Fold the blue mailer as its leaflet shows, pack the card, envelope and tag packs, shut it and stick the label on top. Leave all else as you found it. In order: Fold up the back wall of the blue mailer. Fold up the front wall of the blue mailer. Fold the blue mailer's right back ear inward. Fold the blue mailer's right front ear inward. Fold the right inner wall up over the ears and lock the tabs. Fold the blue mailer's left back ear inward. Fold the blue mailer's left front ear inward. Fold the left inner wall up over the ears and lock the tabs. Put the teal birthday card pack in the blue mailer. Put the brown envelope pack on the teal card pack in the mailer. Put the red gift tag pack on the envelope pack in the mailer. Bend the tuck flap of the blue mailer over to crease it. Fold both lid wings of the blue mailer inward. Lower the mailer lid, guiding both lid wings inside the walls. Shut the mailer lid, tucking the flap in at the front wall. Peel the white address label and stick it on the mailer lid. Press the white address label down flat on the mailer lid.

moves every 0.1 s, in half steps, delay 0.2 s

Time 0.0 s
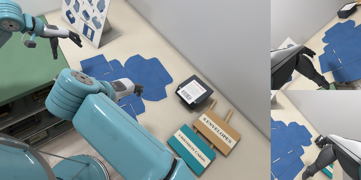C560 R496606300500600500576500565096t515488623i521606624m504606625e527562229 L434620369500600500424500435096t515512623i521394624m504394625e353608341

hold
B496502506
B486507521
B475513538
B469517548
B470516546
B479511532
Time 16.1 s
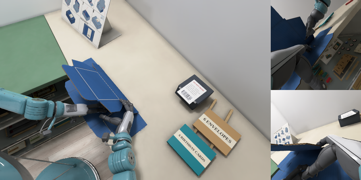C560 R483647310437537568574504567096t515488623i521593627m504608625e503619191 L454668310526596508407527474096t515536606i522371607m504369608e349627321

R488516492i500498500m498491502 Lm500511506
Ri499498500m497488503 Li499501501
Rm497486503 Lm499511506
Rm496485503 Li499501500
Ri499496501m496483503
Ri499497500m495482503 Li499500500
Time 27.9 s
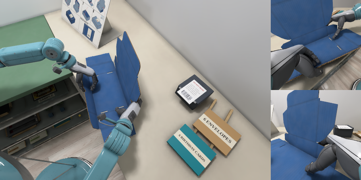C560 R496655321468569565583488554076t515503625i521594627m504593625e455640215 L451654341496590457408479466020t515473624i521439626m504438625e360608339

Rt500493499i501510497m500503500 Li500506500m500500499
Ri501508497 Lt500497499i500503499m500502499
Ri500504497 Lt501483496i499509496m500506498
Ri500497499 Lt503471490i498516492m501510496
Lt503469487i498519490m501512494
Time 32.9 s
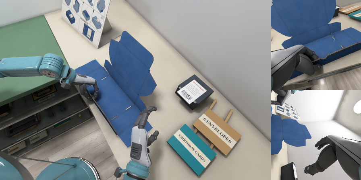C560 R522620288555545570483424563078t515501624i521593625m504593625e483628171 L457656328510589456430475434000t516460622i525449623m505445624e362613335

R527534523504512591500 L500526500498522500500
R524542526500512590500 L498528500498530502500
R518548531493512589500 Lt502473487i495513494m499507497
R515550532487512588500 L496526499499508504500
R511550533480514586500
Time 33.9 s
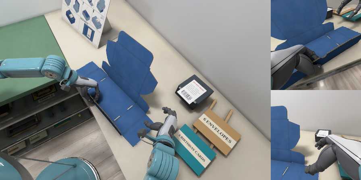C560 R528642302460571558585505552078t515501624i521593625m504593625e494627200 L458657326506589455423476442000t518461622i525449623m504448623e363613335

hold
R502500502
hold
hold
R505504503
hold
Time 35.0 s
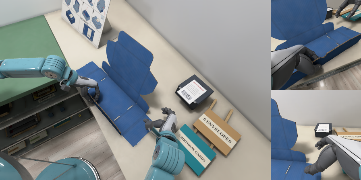C560 R528644303456571556585512551078t515501624i521593625m504593625e494627202 L458657326506589455422476442000t518461622i525449623m504448623e363613335

R469524531 L495532497
R456534544 L495534497
R454536546498502502500
R455536540
R453536530500502500500
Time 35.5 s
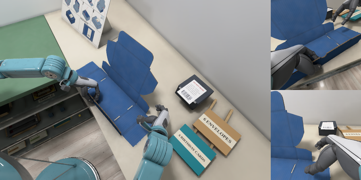C560 R521648309457571556585512550078t515501624i521593625m504593625e491629205 L458657326507589455422476442000t518461622i525449623m504448623e363613335

R451522508495502495500
R447502482488500492500
R443486479482506489500
R435484493475516489500
R432484516474524491500e467504551
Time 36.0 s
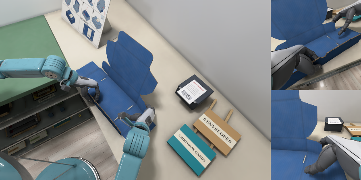C560 R506653310462577552588512547078t515501624i521594625m504593625e481634207 L459657326507589455422476442000t518461622i525449623m504448623e363613335

R435486533474526493500i500498500e487490568
R442490546480516494500e511478565
R449496553491498494500i501497500e527472554
R467508558496480493500i501497501e542468536
R490518561501468494500e546464527
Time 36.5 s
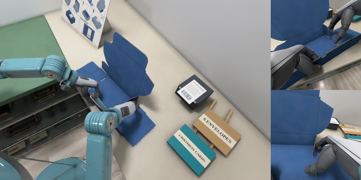C560 R490650317476588541594511531078t515500624i520594625m504593625e479631221 L459657326507589455422476442000t518461622i525449623m504448623e363613335

R505510525500486500500e528482507
R506492470499516504500
R520486439501524506500e492520459
R543488438503512505500i500501500e507516444
R544484453504490497500
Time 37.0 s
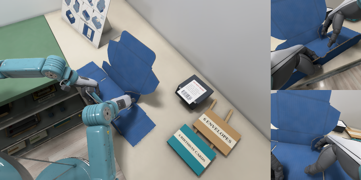C560 R489650319475588540593510535077t515500624i521592626m504593625e485628223 L459657326507589455422476442000t518461622i525449623m504448623e363613335

R526472466502470489500i500501499
R513464475501460484500
R509462476500458482500i500501500
R503466475504460481500
R499472474510462478500
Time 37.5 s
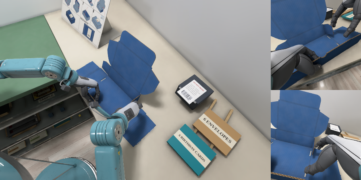C560 R496643308474589538585503552078t515500624i521593625m504593625e491628210 L459657326507589455422476442000t518461622i525449623m504448623e363614335

R492482471513468473500
R486490470519472472500
R484494469521472471500
R484496469523474471500
R484496469523474471500
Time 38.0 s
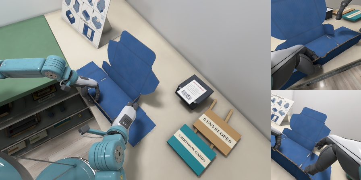C560 R494637300484590542563477574078t515500624i521593626m504593625e498624196 L459657326507589455422476442000t518461622i525449623m504448623e363614335

R484496469522474469500
R487518476521478473500
R491550487522484479500
R503566504522492485500
R513566516516498491500
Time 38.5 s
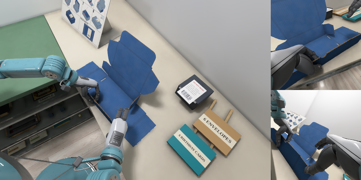C560 R490638293496582557536448577078t515500624i521593626m504593625e497621177 L459657326507589455422476442000t518461622i525449623m504448623e363614335

R524546526513500493500
R531520535509500496500
R530498547504498497500
R520486557499498494500
R501480567487494496500e555476571
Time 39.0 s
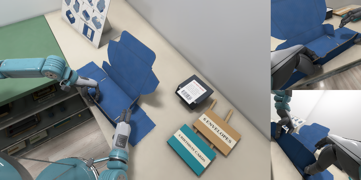C560 R495649299501574567530436570079t516500624i521593626m504593625e487628176 L459657326507589455422476442000t518461622i525449623m504448623e363614335

R485480570474490501500e574456585
R478488564464488503500t500503501e574446593
R469496557458488504500
R465502550456488503500t501503501
R462506542456486503500
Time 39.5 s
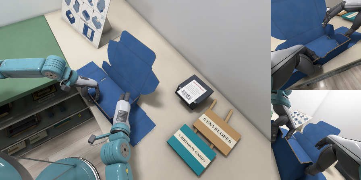C560 R493645315497586551523451584080t514499624i521593626m504593625e502621196 L459657326507589455422476442000t518461623i525449623m504448623e363613335

R454510534455484501500t502503501
R446512527459486500500t503503500
R476506511484494501500
R525496493516506501500t503501500
R555492477537514501500t502499500
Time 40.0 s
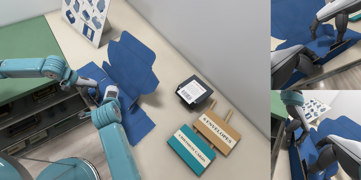C560 R480647322492599515512485598076t515502625i521593626m504593625e506610221 L459657326507589455422476442000t518461623i525449623m504448623e363613335

R551492467541516502500t501498500
R543494461541516502500t500498500
R540496453541516502500t499498500
R536498438533520510500
R534498426525526522500
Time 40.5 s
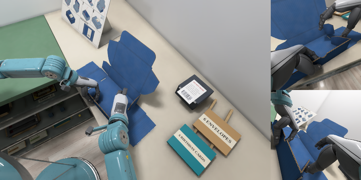C560 R492645315495588546524456586077t516501625i521593626m504593625e505616204 L459657326507589455422476442000t518461623i525449623m504448623e363614335

R533500422520528527500
R532508424518530529500
R527516431518530529500
R524526436518530529500
R523532440518532527500e408530447
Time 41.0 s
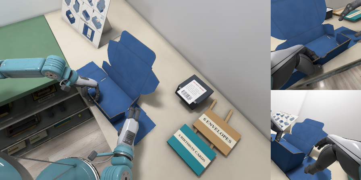C560 R500644295492574567556448564078t516500625i521593626m504593625e490626174 L459657326507589455422476442000t518461623i525449623m504448623e363614335

R521534441518532527500e400528459
R521532441518530527500
R521534443518530527500
R516526460514522520500
R507514484506512509500
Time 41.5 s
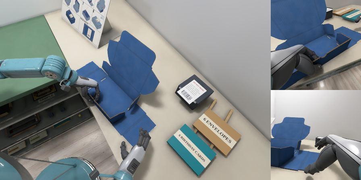C560 R505651280495561579580456540078t516500625i521593626m504593625e470631164 L459657326507589455422476442000t518461623i525449623m504448623e363613335

R504504499
hold
hold
L493518497
L493500497
L493482497
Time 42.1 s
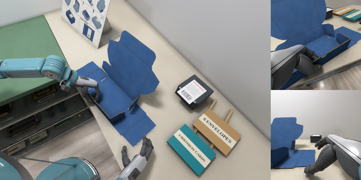C560 R507653276497557582586459531078t516500625i521593626m504593625e460633163 L459657326507589455422476442000t518461623i525449623m504448623e363613335

L496464499
L500452500e505476515
R500502500 L500452500
R511502512 L500468500t503473487i494514493m501508496
R525502525 L500486500
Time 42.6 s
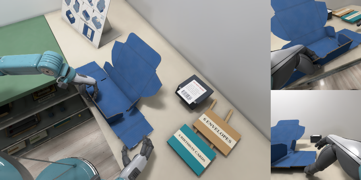C560 R507653277497557582586459531078t516500625i521593626m504593625e460633163 L458650326505589455423475442000t517460622i526448623m504446624e363611337

R538504535
R538504537 Lt505475487i501517491m500509495
R528502527 L500514500
L500532500
L500544500
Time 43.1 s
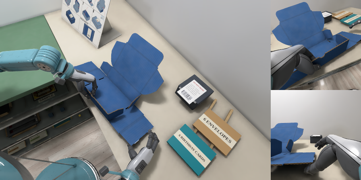C560 R514654283497557582586459531078t516500625i521593626m504593625e466634170 L458646326505589455422475442000t515459622i518447623m504446624e364609338

L500546498
R501494504500504512500t499500499 L500546500
R502486510500508531500 L500544500
R503480514500510543500 L500532500
R503480516499512547500t501500500 L496526499t503472486i499515493m501505497
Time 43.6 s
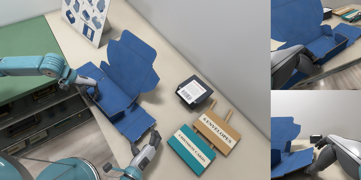C560 R515653285495557582589465530078t515500624i521593626m504593625e470634172 L458656326505589455422475442000t516460623i520448623m504447623e363613335

R507484523499508545500
R510486531500500543500
R515490542502488540500t502500501 Li494513493
R519494555504478538500t503501501
R523498563505474538500
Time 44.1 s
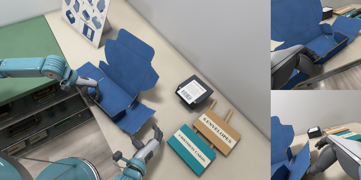C560 R515648290479552583597500525079t513500624i521593626m504593625e478633176 L458657327506589455422476442000t521461623i527449623m504449622e363613335

R523498563505472538500
R524498558505474536500t503501500e575448560
R527498556505476536500e542474575
R516496560505476534500t503500500
R501492565505476527500
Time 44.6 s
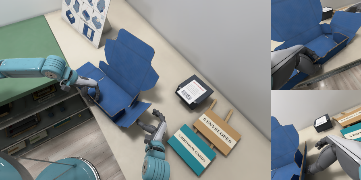C560 R520647306443535575582531548078t514501625i521593626m504593625e503619193 L458657327506589455422476442000t520461623i526448623m504448622e363613335

R484490564504482520500t503500500
R467488560502488510500
R454490548500494502500
R447492533500496500500t501501500
R443498511
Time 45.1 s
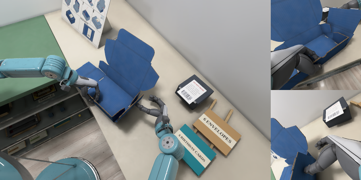C560 R516643321426520564565543562079t517500624i521593626m504593625e502619211 L458657327506589455422476442000t520461623i526448623m504448622e363613335

R438502488t499500500
R443512481503510493500
R454522493507524486500t498499500
R464528503510528478500t497499500
R472530504508520468500t495499500i499498500m499496501
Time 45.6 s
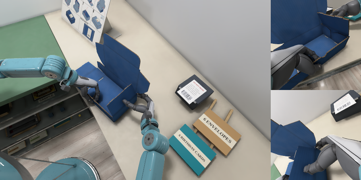C560 R504643321428521566568541561079t518501624i521594626m505596625e500622205 L458657327506589455422476442000t520461623i526448623m504449622e363613335

R480526502500520469500t494499500m498495501
R488520500490532482500t493498500i499497500m498493501
R495516497484542493500e388556520
R501514494481546498500t495500499m498492500e405538525
R502512491480546500500e428522527
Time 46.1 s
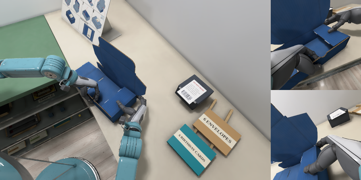C560 R500647322455533583589521540082t516499625i521593625m505596625e478636203 L458657326506589455422476442000t520461623i526449623m504449622e363613335

R500508490480546502500t497503500i500501500m498494500e444512527
R498508488478546504500t498504500e461506530
R496506489478546504500e474502536
R498504490478546504500t499504501m500501500e488496541
R498504490478544504500m501504500e499490545
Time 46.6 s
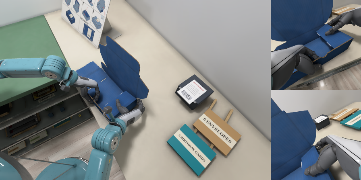C560 R500648320489548587597525499078t513498624i521593625m503589626e466639211 L458657326506589455422476442000t519461623i526449622m504448622e363613335

R498504492484536503500t500504501e504490538
hold
Rt501504500
hold
hold
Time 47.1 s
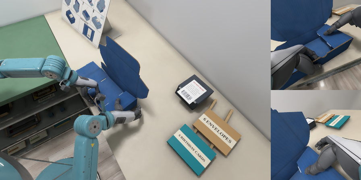C560 R500648317511558581592526470079t513500624i521593625m504593626e466637218 L458657326506589455422476442000t519461623i526449622m504448622e363613335

R500502502494512501500t501506500i500494500m500495500e502494518 L496522499494500499500
R498502502490522502500t501511500i500489500m500489500e503488534 L494522499489502496500
R495500503490526502500t501506500i500497500m500499499 L492522502486502493500
R495500503490526502500t501518500i500491500m500496499e496484544 L492520500486502493500
R495500503488526502500t502531496i500483498m500491498e507480545 L492520500486502493500
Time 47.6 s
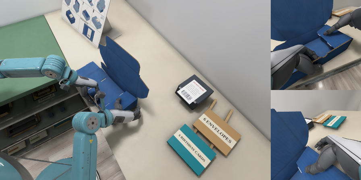C560 R500648317518561577588525459066t515505624i521585625m504586626e465636223 L458657326509587451421476444000t520460623i526448623m504448622e361614335

R497498505488528502500t502538493i500477497m500486498e509476547 L492520500486502493500
R496500503490528502500t498495500i500504500m500498501e507476545 L492520500486502493500
R496500503490524502500t497482502e508476541 L492518502488502492500
R498502502494514501500t496477502i500513501m500505501
Rt497485500i500504500 L494516499496500501500
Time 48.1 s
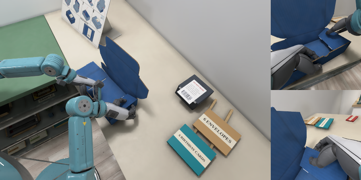C560 R499648317533567566576523439030t518529622i521571624m504577624e467631232 L458657326515580442418478448000t520460623i526448623m504447622e358615334

Rt497491499
R500502502498500500500t498495499
Rt498499499
Rt498502500
Rt498503500
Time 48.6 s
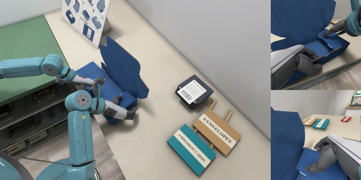C560 R499648317537569562572521434063t515504624i521582625m504582625e467629236 L458657326517578440417479449000t520460623i526448623m504447621e357615334

Rt498505500
Rt499505500
R500502500t499506500
Rt499506501
R500502500t499506501
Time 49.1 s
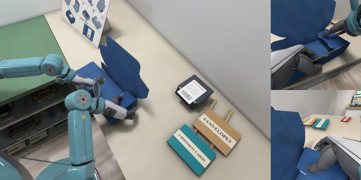C560 R499648317536569562572521434060t515507624i521582625m504582625e467629236 L458657326517578440417479449000t520460623i526448623m504447621e357615334

hold
Rt499505500
R501506504497498496500t500505499i500494500m500495500e509496502
R502512508491494494500t500510499i500489500m500489500e520488508
R502516512486492491500t500507500i500488500m500488500e525482513
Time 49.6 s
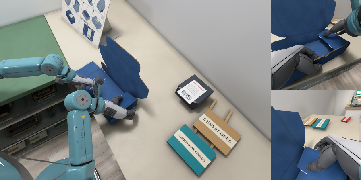C560 R498648317536569562572521434057t515510625i521582625m504582625e467629236 L458657326517578440417479449000t520460623i526448623m504447621e357615334

R503518514484492489500t500503500i500499500m500501500e526480517
R504520511481490487500t501505500i500501500m500504500e521484512
R507524505482486489500t500509499i500497499m500500499 L496516499
R508524500482484491500
R508526500480482492500
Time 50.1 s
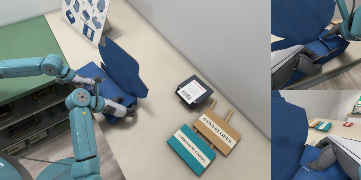C560 R499652319539574555578505438043t516517624i521574625m504576625e473625238 L458657326517578440417479449000t521460623i526448623m504447621e357615334

R506522501484486493500t499505500i500497500m500497500
R504514501491494496500t499505499i500496500m500497500
Rt499506499i500496500m500496500
Rt499507499i500495499m500496500
Rt500507499i500494499m500496500
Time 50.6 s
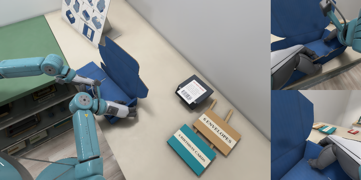C560 R500656319538578550584494446030t516525623i521568625m504570624e474625238 L458657326517578440417479449000t521460623i526448623m504447621e357615334

Rt500508499i500493499m500497500
R500502502t500509498i500492498m500497499
R502502502500498500500t501511498i499490498m500497499
R504502499t501512497i499489497m500496499
R506502499498498500500t501513497
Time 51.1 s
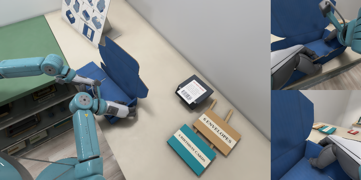C560 R500656319538578550584494446024t516528623i521567625m504565624e474625238 L458657326517578440417479449000t521460623i526448623m504447621e357615334

R508504498496498499500t501515496i500488497m500497500
R509504496496496499500t501517496i500488497
R511504496t501518495i500488497m500498500
R511504496t501520494i500487496m500497499
R510504498498500498500t501520494i499487496m500496499
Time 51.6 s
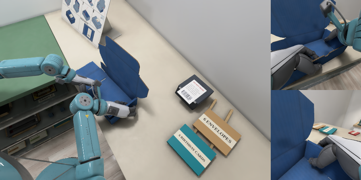C560 R501656318537578550586493449020t517528624i521564625m504561624e475625237 L458657326517578440417479449000t521460623i526448623m504447621e357615334

R506506499t502519494i499487496
R504508499t503518494i499487496m500497499
R504510499t503519493i500486495m500497499
Rt503520493i500485495
Rt503518493i499484494m500497500
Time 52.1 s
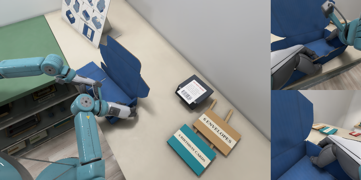C560 R502656318537578550586492450008t515535623i521560624m504556622e476626236 L458657326517578440417479449000t521460623i526448623m504447621e357615334

Rt503520492i498483493m501497499
Rt503522491i498482493m501496499
Ri499483493 L496512499t498486494i495508496m500503499
R502506502t503518493i500486495m500497500 L500504500500500500500t500499500i500501500m500501500
Rt502516495i500488496m500498500 L498492502t500501500i501499500m500499500
R502506502500500500500t502514496m500499500 L493478507t500501500i502499500m500498500
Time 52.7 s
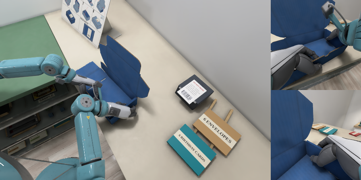C560 R502656318537578550586491449004t516537623i520558624m505554622e476626236 L458657326517578440417479449000t520460623i526447623m504447622e357615334

Rt502512496i500489496 L491460514t500501500i501498500m500498500
L485450519t500503500i500498500m500498500
Rt501511496i500489496 L482446520t497511501i499490501m500488502
Rt501510497i500490497 L482446520t495519500i499484501m500483502
L487452519503506495500t496520500i498480501m500480502
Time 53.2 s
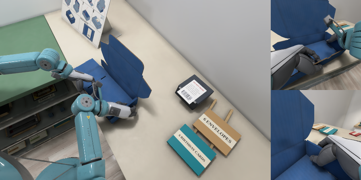C560 R502656318537578550586491449005t517536623i521558625m505554623e476626236 L456650329517578440417479448005t520464623i527444624m504444622e355612336

L497466517510516490500t497519501i496480501m500481502
Rt501512496i499489496m500498499 L507474517517528482500t499517501i496481501m500481501
L516478519522534477500i497487500
L522482520523538473500
Rt501511497 L529484523525540473500m500498500
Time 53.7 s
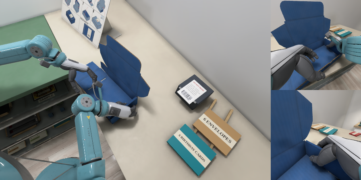C560 R502656318538578550586491449005t517536623i522558625m505554623e476626236 L454639334517581444411489457060t515491625i523416626m504416626e353608339

L535488524527540472500i499499500
L541492522527540472500
L543498520527540470500
L544502518527540470500
L547504513527540472500
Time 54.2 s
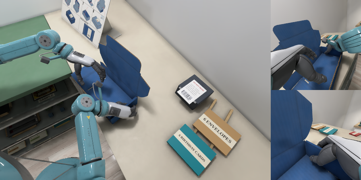C560 R502656318538578550586491449005t517536624i521558625m505554623e476626236 L462635340520588457402518492073t516497625i521409625m504409625e361607339

L549506511529540472500
L548508505527540472500
L545510499527540472500
L540508494525536475500
L533508489522530477500
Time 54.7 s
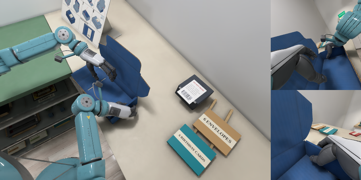C560 R502656318538578550586491449005t517536624i521558625m505554623e476626236 L474636344530590469415540534073t516497625i521409625m504409625e378607336

L533512481515522485500
L536516468
L540518457
L542518453
L542518453
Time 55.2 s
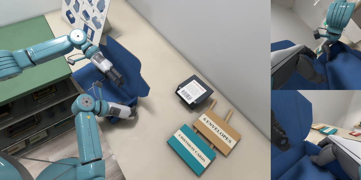C560 R502656318538578550586491449005t517536624i521558625m505554623e476626236 L485639338538589475433545559073t516497625i521409625m504409625e393604331

L542518453
L532516465
L517508482
hold
hold
